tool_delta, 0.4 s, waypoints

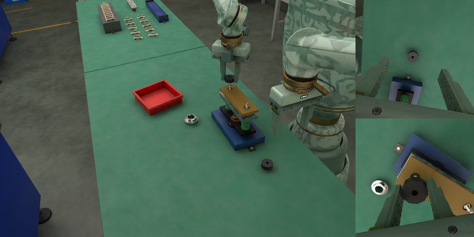R 135 504 836, 0 100 -1, 89 0 -46, 35. L 240 480 539, 1 100 0, -95 1 -31, 72. Base. Camera 687, -5 62 78, 100 8 0

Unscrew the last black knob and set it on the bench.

R529471484500500528490 L500499501500500500500 B500500500
